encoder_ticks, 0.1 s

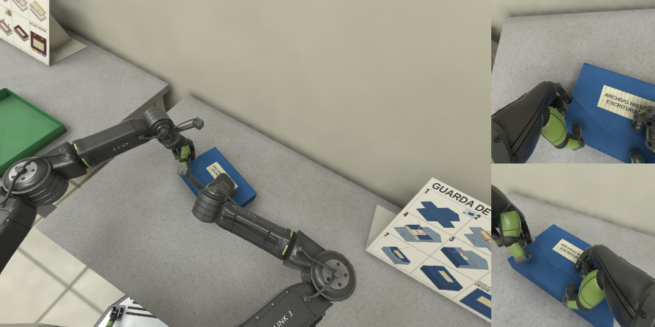R joints 97 53 -95 124 54 -81 115, 493 -177 42, 17 31 -93, 84 -55 -3, 18, tips 17 24 106, 17 70 107, 6 44 74, -10 40 66, -21 39 59. L joints 91 -2 -84 47 -89 77 -120, 568 -97 34, -47 -34 -82, -87 0 50, 28, tips 16 -17 107, 16 -77 108, 6 -44 75, -10 -40 66, -21 -39 60. Torso joints 309. Base. Camera 144 -224 751, 55 -6 -83, 11 -98 14
3157,2651,963,3454,2665,1132,3357,18,17,24,106,17,70,107,6,44,74,-10,40,66,-21,39,59,3085,2030,1094,2584,1031,2929,680,28,16,-17,107,16,-77,108,6,-44,75,-10,-40,66,-21,-39,60,309,0,0,2048

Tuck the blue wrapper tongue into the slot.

3153,2651,961,3451,2665,1136,3355,20,17,24,106,16,75,110,6,44,74,-10,40,67,-21,39,59,3085,2028,1094,2583,1033,2930,678,27,15,-17,107,16,-75,108,6,-44,74,-10,-40,66,-21,-39,60,309,0,0,2048
